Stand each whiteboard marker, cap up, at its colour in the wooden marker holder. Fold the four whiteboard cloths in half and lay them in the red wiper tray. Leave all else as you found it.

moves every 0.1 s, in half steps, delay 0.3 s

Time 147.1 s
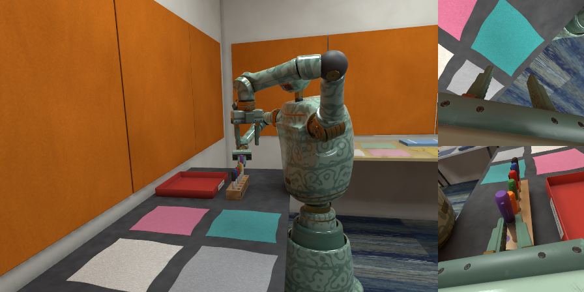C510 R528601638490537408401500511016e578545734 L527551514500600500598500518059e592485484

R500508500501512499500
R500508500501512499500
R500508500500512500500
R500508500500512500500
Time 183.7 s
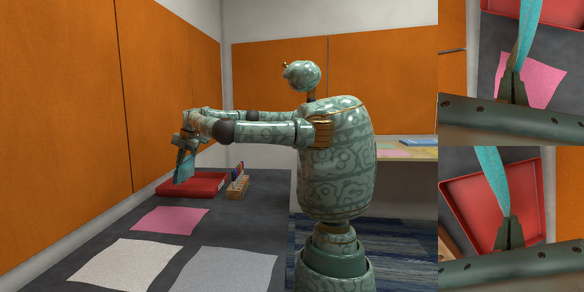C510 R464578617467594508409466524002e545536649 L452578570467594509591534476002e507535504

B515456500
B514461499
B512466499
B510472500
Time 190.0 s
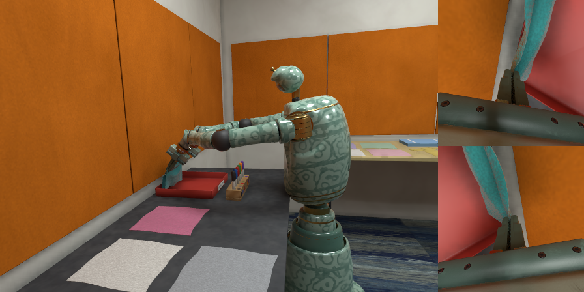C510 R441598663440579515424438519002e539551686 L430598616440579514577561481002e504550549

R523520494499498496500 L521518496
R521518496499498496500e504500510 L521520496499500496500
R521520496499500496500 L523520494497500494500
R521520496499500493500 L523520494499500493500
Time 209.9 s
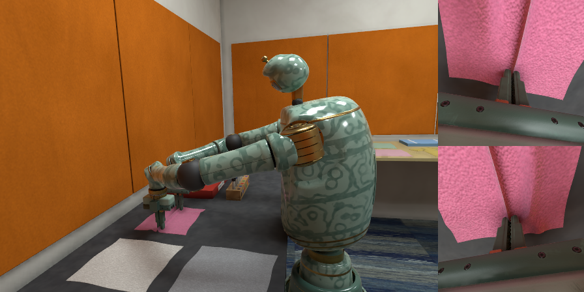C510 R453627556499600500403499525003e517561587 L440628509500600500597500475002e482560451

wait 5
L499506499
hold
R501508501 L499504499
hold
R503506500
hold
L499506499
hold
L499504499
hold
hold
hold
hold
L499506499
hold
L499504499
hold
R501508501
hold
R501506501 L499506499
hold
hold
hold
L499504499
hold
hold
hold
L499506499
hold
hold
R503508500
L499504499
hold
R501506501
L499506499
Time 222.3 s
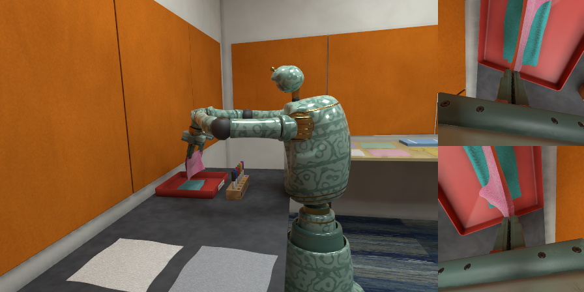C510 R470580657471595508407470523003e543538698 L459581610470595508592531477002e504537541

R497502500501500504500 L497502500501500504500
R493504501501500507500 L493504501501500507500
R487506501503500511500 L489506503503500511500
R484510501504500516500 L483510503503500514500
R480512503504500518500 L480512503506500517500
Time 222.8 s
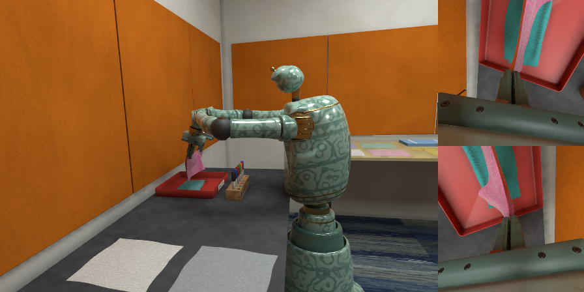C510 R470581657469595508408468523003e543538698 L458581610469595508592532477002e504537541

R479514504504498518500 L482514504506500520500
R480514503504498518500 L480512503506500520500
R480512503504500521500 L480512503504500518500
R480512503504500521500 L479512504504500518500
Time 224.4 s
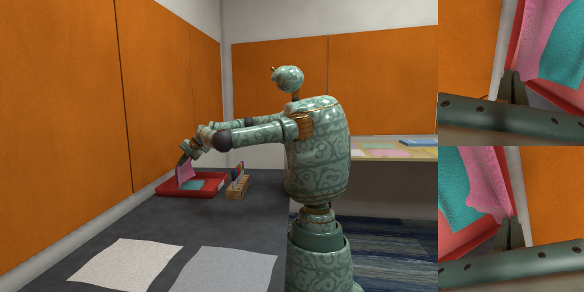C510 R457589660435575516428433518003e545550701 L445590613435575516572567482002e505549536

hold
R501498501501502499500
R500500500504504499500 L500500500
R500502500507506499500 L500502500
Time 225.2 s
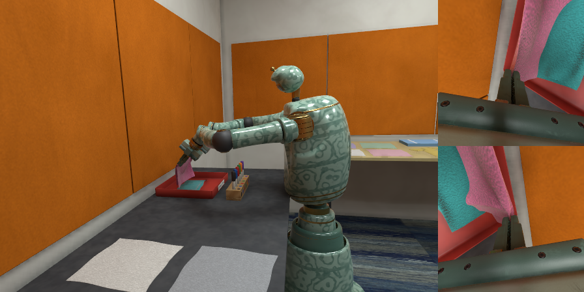C510 R456590660437575522427433518003e544549699 L445591613435575516572566482002e505549536

R500502500511508494500 L500502500499500499500
R500500500508508497500 L500502500
R500498500507506499500
R501500501
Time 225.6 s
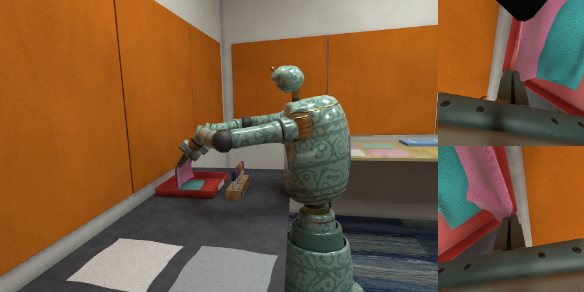C510 R456591660442575533426435518003e540548693 L444591613437576515574565482002e505549537

R501500501501502499500
hold
hold
hold
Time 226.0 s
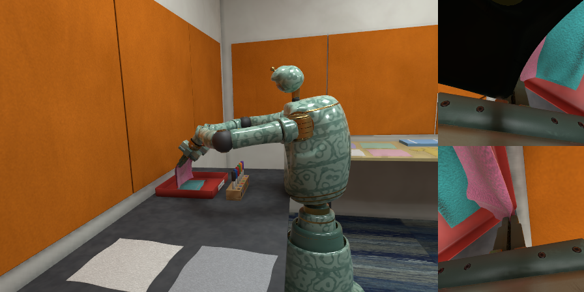C510 R456591660445574538426435518003e539548689 L444592613437576515574565481002e505549538

R503500500 L503500500
R506504500 L504504499
R510508499 L508508497500500497500
R513512496499500499500 L513512496
R518518496 L518516496
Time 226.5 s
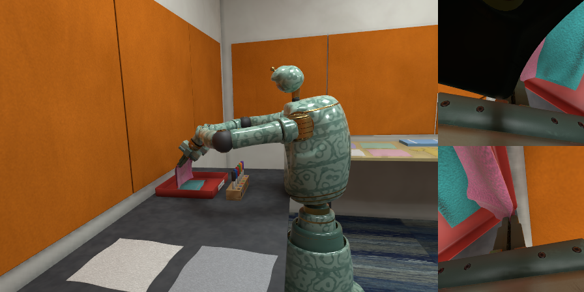C510 R456591660445574538426436518003e539548689 L444592613437576515574565482002e505549537

R521520496500500497500 L523520494499500499500
R524522496500500497500 L524524493499498496500
R525522494499500496500 L524522493499500496500
R525520494499500496500 L525520494499500496500
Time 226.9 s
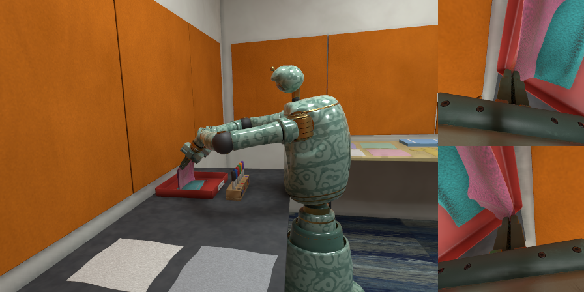C510 R459595659446575538425437518003e539550690 L448595612438577515575564481002e505551536

R525520494499500496500 L525520494499500496500
R525520494500500494500 L527520493500500494500
R525520494499500493500 L528520494499500493500
R528520494499500493500 L527520493497500494500
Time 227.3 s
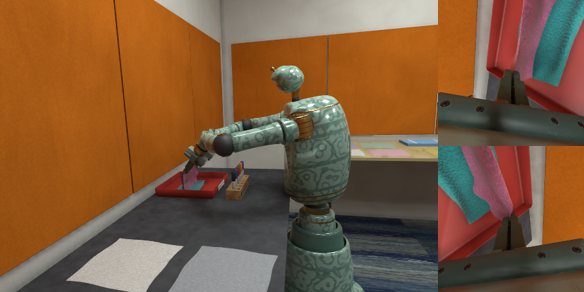C510 R464600658448577537423439519003e540552692 L453600611441579514577561481002e506553534

R528518494499502493500e503500506 L527518493497500494500
R528518491499500493500 L527518493499500493500
R527518493499500493500 L528518491499500493500
R528520494499500493500 L527520493497500492500
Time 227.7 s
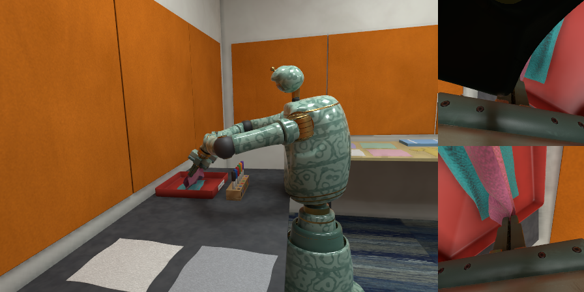C510 R470604657452580536420443519003e541554693 L459605610444582513579557480002e506555533

R527520496499500493500 L528520494497500492500
R527520496499500493500 L528520494499500493500
R527520493499500493500 L525520494499500493500
R527520493499500493500 L524520493499500493500
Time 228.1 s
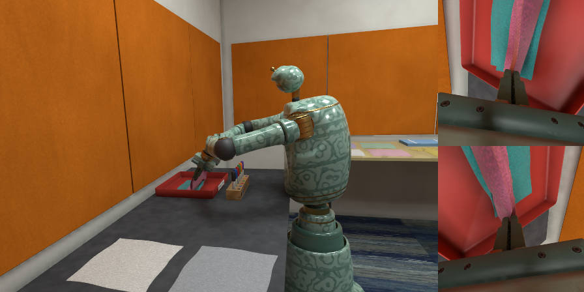C510 R476609655456583535417447520003e542555694 L465610608449585512583552480002e507556531

R525520494499502493500 L525520491499500493500
R525522494497502492500 L527522493497500492500
R525522494497500492500 L525522494497500492500e500502500
R525522494499500493500 L525522494497500494500e501502499
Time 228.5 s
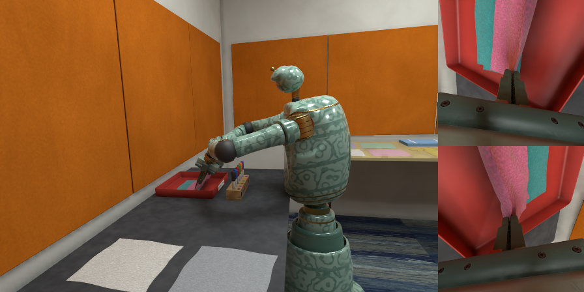C510 R482614654460585534415452521003e543557695 L470614607454588512585548479002e507558530

R525522494499500493500 L524520493497500494500
R521518496499500493500 L520518494499500493500
R517514497 L517514497500500494500
R510510499500500497500 L511510497499500496500
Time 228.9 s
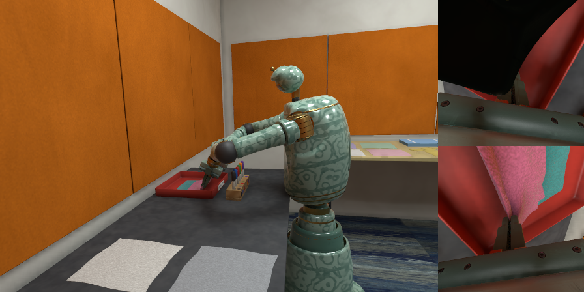C510 R487619653466588533412457522003e544559695 L476620606458590510588543478002e508559530

R507504499500500497500 L507504499
hold
hold
hold
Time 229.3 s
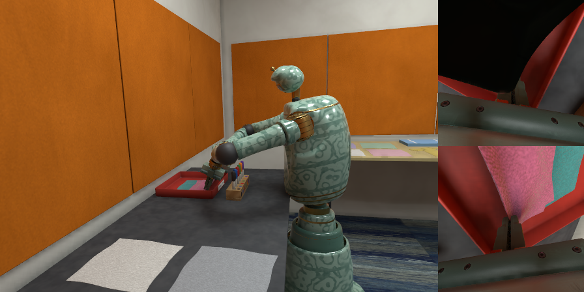C510 R490622652469589533411461522003e544561695 L479623605462592509589539478002e508561529

R500500500500500500510 L501500499500500500510
hold
hold
hold
R501498499500500500513 L501498501500500500513
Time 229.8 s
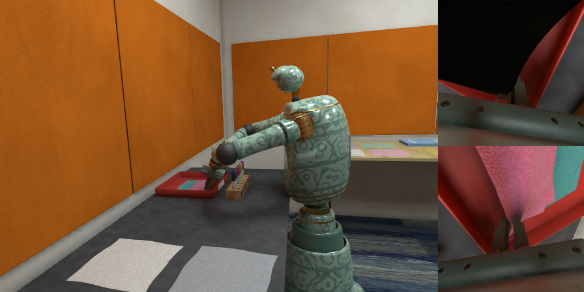C510 R490622652469589533411461522013e544561695 L479623605462592509589539478012e508561530

L501496501
R500496500
R503492500 L501494499
R503490500 L501490499
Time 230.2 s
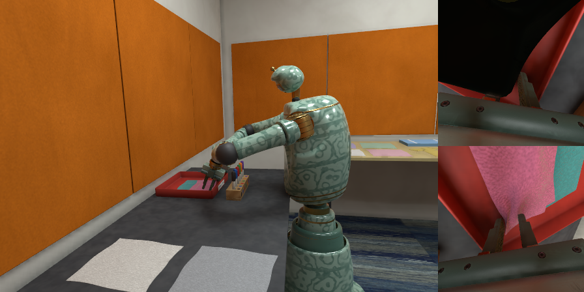C510 R490622652469589533411461522026e544561695 L479623605462592509589539478025e508561530

R504484499 L504484499
R506478500499500501503 L506478497500500500503
R504470499496498501500 L506470497
R503460497492496503507 L506460500500500500507
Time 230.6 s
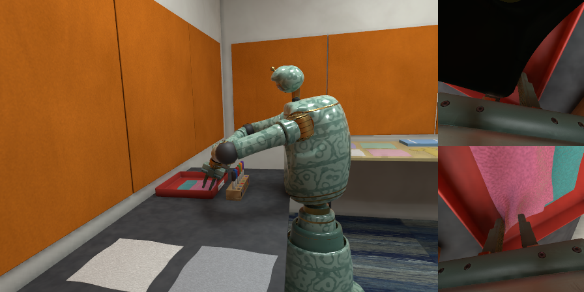C510 R491620652469589533410461522026e544560695 L479621605462592509589539478025e508560529

R501450496486494503500 L503450500
R499446496483492503510 L497444500500500500510
R493442496482492504500 L494442500
R490444496482492504506 L493444501500498500506
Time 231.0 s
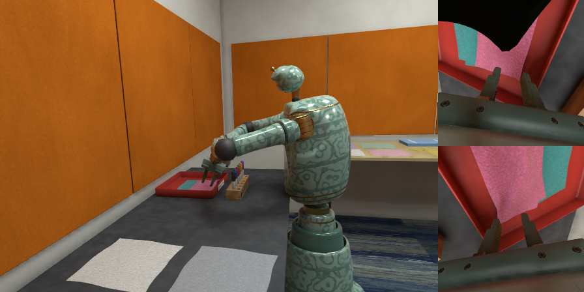C510 R491613651467590527411461522036e545556698 L480614605462592509589539478035e507557528

R492454497484494504500 L493452501
R492464500490496504500 L493462501
R496480501496498501500 L496480501
R500494500
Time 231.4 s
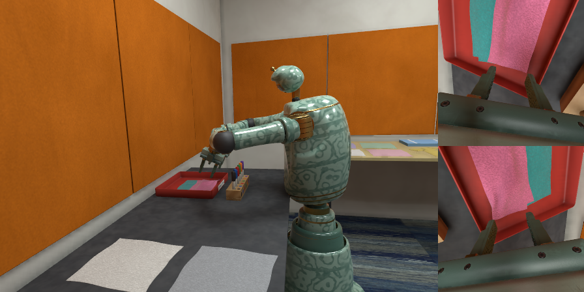C510 R490602650463592514410461522052e548552705 L479603605462592510589539478051e506549528

hold
hold
R499502501499500499497
R496506504500500497490
R492512509499500496500
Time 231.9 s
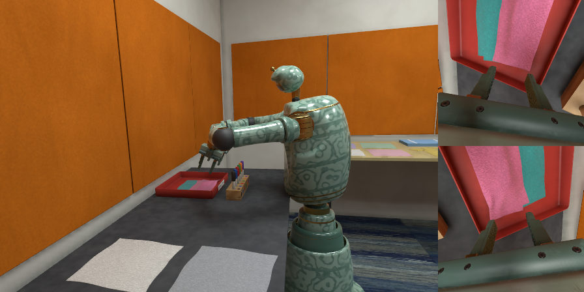C510 R489597650462592509411461522052e549550707 L478598605462592509590539479051e506546529

R487518513499500493488
R482524518499498490500
R479532521499498490490
R477536520497500492500
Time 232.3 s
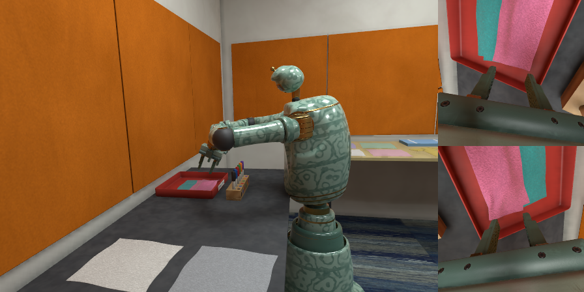C510 R488599651464593508410463522042e549551706 L478598605462592509590539479051e506546529

R477536520497500492493
R479538518499498490500
R480540517499498490496
R480540514497500492500
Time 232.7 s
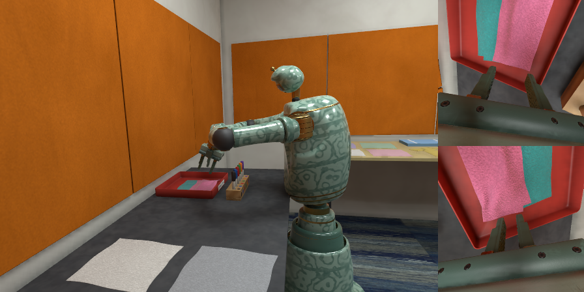C510 R483606656471595507407470522020e548555705 L478598605462592509590539479051e506546529

R482540516497500492500
R486534511499500493500
R490526507
R493516504500500500500
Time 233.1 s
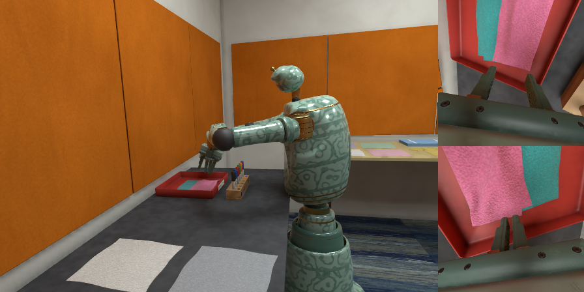C510 R478615660479598505405478522007e547559701 L478598605462592509590539479051e506546529

R497510503499500499503
R499504501499500499503
R500500500500500500496
hold
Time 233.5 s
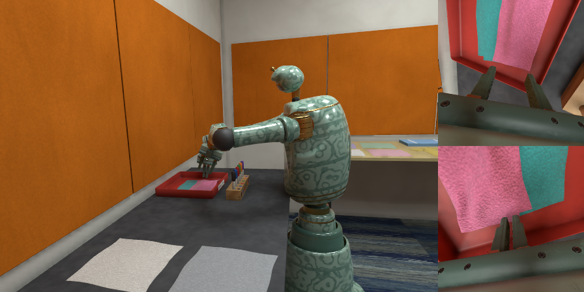C510 R475621661482598504404482522007e546562698 L478598605462592509590539479051e506546529

hold
hold
hold
hold
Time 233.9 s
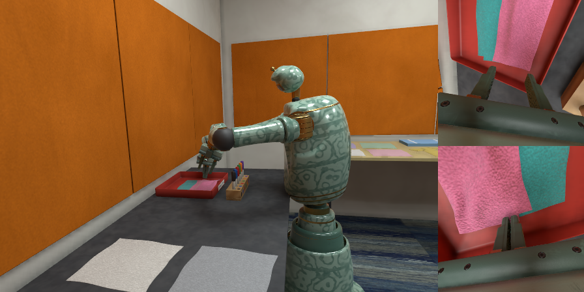C510 R475622662483598503404483522003e546562697 L478598605462592509590539479051e506546529

hold
R501500501
hold
R500502500
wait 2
R499500499
R494500497
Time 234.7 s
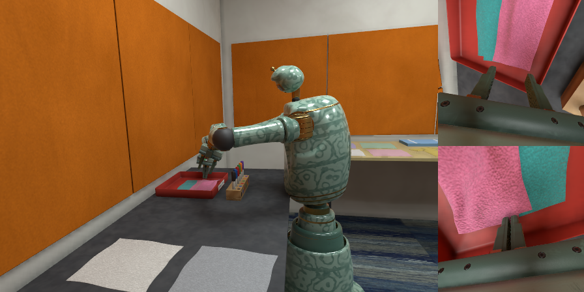C510 R475622662483598503404483522003e546563697 L478598605462592509590539479051e506546529

R493500499
R493500499
R493500499
R496500499
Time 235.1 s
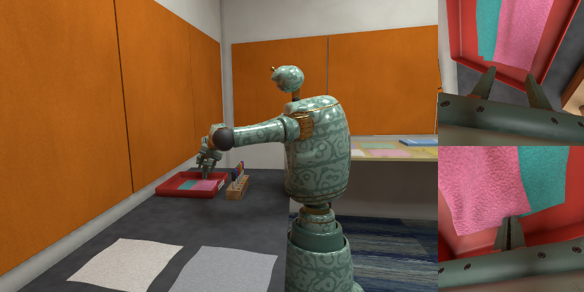C510 R474623662483599503404483522003e546563697 L478598605462592509590539479051e506546529

hold
hold
hold
R506500500
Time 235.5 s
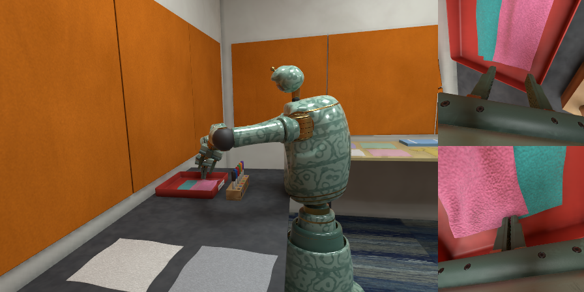C510 R472623661483598503404483522003e545563695 L478598605462592509590539479051e506546529

R508502500
R511504500
R508504500
R506504500
R503506500
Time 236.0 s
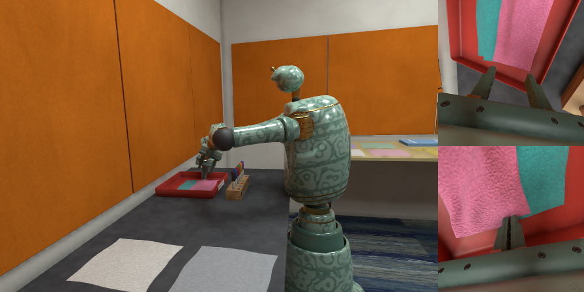C510 R473623661483598503404483522003e545563696 L478598605462592509590539479051e506546529

R501506501
R500504500
R501504499
R503498500
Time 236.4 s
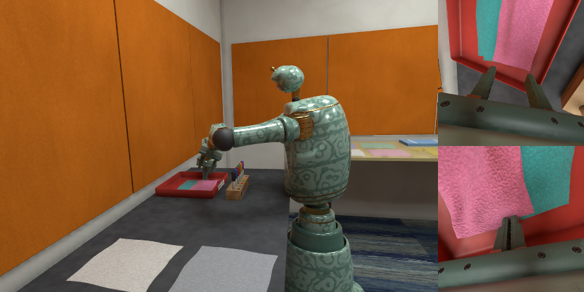C510 R474625661483598503404483522003e546564697 L478598605462592509590539479051e506546529

R501498501
hold
hold
hold
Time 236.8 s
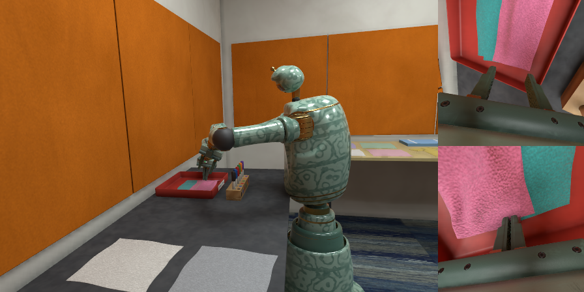C510 R475625661483598503404483522003e546564697 L478598605462592509590539479051e506546529

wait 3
R499500499
hold
R496500499
R493500499
R493498499
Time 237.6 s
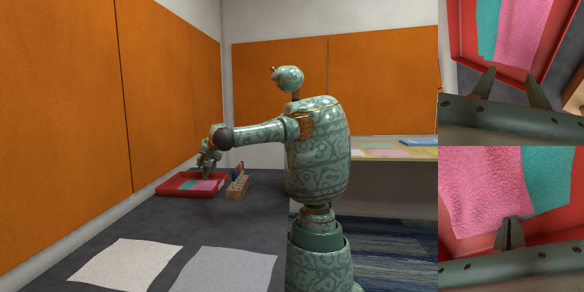C510 R474625661483598503404483522003e546564696 L478598605462592509590539479051e506546529

R493498499
R494500500
hold
hold
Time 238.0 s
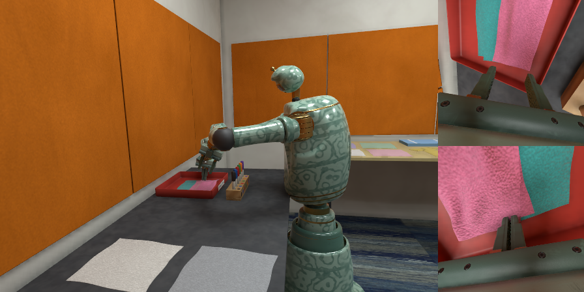C510 R473625661483599503404483522003e545564695 L478598605462592509590539479051e506546529

R501494499500500500504
R500486500500500500505 L503496500
R500474500 L504494499
R501462499501502501507 L504492499
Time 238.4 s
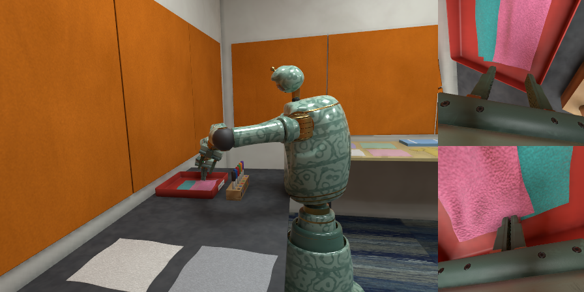C510 R472625661483598503404483522003e545564694 L478598605462592509590539479051e506546529

R507450496 L506486497499500499500
R514442494500500500507 L508480497499500496500
R525444489500502497500 L511478497497500492500
R535448484500502497508 L514480497497500489500
